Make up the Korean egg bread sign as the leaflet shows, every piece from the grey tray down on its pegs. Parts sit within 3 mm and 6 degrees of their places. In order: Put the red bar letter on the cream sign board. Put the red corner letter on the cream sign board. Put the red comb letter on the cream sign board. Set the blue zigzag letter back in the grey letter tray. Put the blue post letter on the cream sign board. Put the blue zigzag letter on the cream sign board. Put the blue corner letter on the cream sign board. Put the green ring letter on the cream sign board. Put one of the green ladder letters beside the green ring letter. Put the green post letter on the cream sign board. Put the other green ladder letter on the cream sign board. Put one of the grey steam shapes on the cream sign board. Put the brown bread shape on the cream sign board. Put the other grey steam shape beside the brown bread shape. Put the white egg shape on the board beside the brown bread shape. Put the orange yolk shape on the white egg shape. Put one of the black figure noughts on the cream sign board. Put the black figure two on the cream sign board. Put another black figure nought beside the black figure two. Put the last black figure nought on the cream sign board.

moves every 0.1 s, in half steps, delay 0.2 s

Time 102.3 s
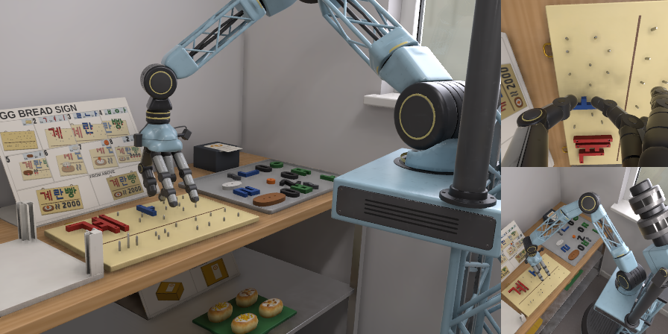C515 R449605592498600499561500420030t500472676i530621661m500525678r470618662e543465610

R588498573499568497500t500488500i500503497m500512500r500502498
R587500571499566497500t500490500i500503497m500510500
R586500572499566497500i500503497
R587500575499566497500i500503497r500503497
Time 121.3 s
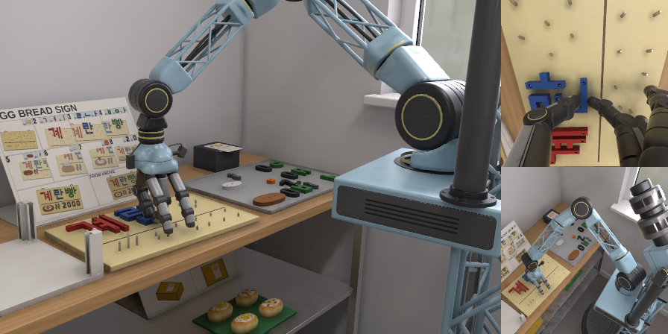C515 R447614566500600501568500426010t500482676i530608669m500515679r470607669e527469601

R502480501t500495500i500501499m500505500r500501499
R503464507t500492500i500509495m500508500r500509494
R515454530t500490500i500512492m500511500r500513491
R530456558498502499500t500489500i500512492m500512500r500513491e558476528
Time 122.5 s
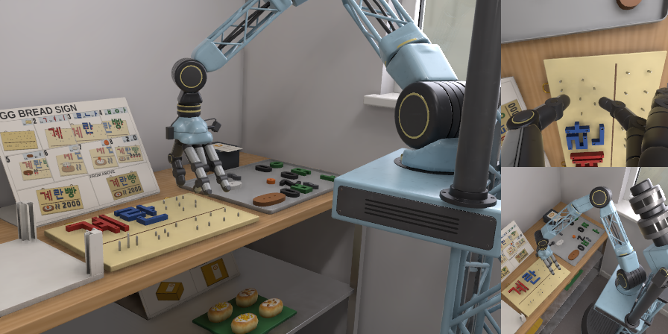C515 R468603606500600500563500423051t500462676i530622659m500536678r470625656e558462615

R563500619501504498500e568512535
R563500619501506498500
R563502619500506500500
R563502619500506500500
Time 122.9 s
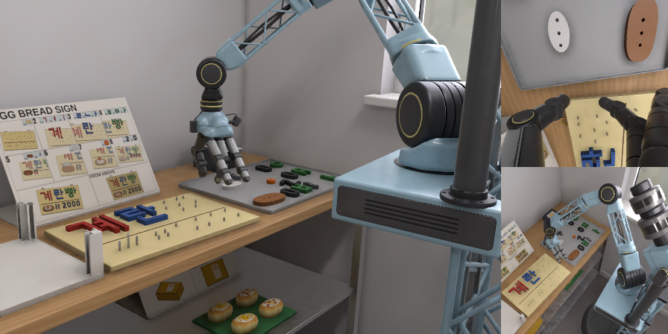C515 R480603630500600500561500421051t500462676i530622659m500536678r470625657e572464622

R563500619500506500500
R563500619
R563500619502504501500e554526528
R561502618503506500500e551530528
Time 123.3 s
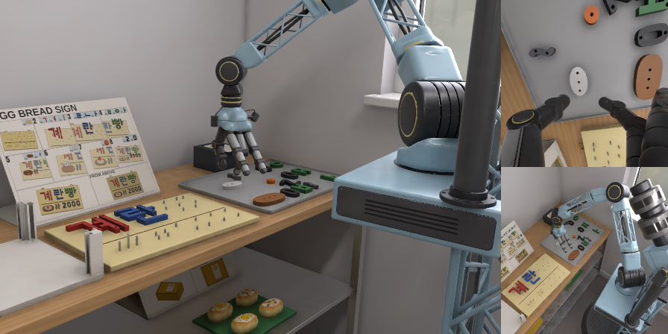C515 R495603657500600499558499418051t500462676i530622659m500536678r470625657e584467628

R561500618501506498500e547530528
R561500618500506500500e541532526
R563500619500506500500e539534525
R564502618502506501500e534538524
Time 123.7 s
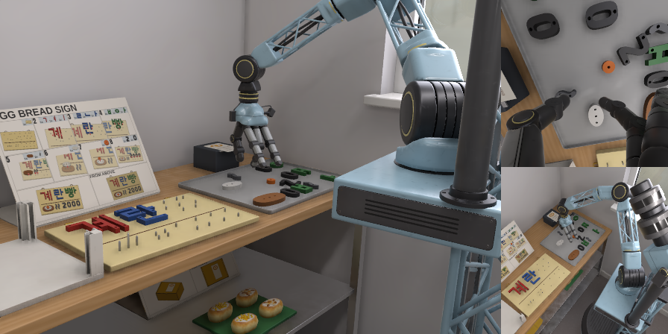C515 R505603678500600499555499417051t500462676i530622659m500536678r470625657e594474634

R563500619503506499500e532540524
R563502617
R559504612503504499500
R552508600502504501500
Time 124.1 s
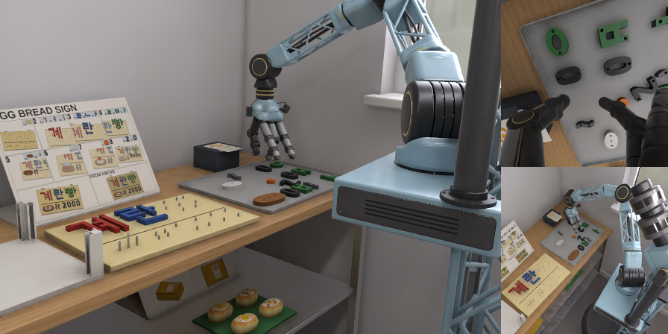C515 R518604702500600499552499415051t500462676i530622659m500536678r470625657e600483639

R542512583503504500500
R534518567501504498500
R520526541
R511528520
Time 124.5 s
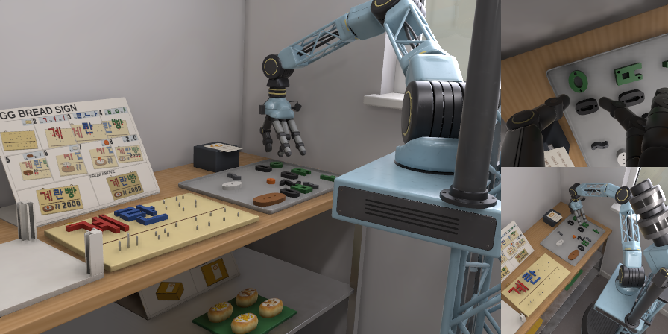C515 R528606719500600499550499413051t500462676i530622659m500536678r470625657e602491644

R502518504
R500506500
hold
hold
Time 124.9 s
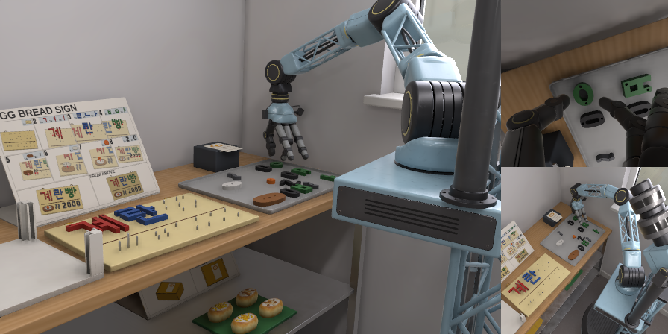C515 R529610722500600499550499413051t500462676i530622659m500536678r470625657e601495645

R497510501502502501500
R494520501
R497530501
R498532499
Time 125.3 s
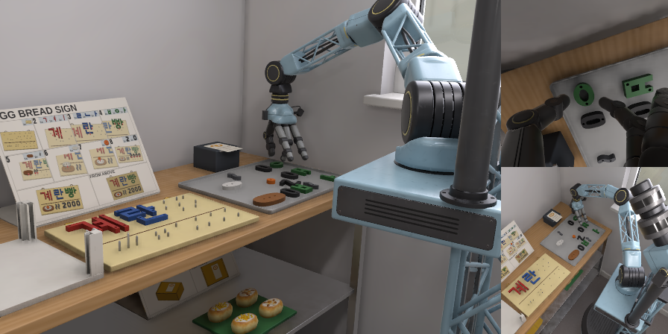C515 R529612722500600500549500413051t500462676i530622659m500536678r470625657e601495645

R500526500
R500518500e504514505
hold
R501504498
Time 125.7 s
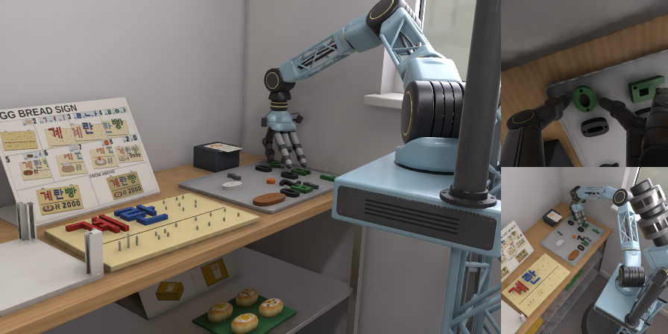C515 R528617722500600500549500413051t500462676i530622659m500536678r470625657e601498646

Rm500500501
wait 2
Rt500503500i500503498m500498500
Rt500505500m500495500
hold
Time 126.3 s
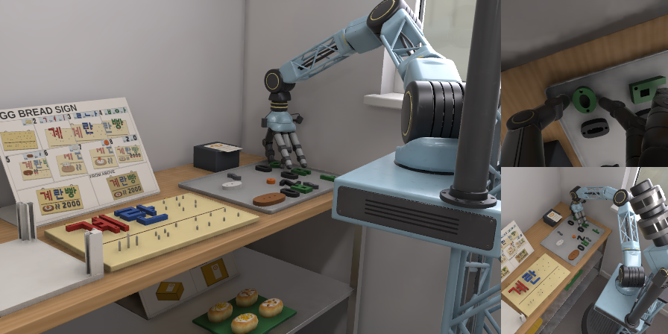C515 R528617722500600500549500413051t500462676i530623659m500536678r470625657e601499647

Rt500505500
Rt500505500m500495500
Rt500501500m500499500
Rt500502499i500498502m500496499r500498502
Rt500503499i500493506m500495499r500495505
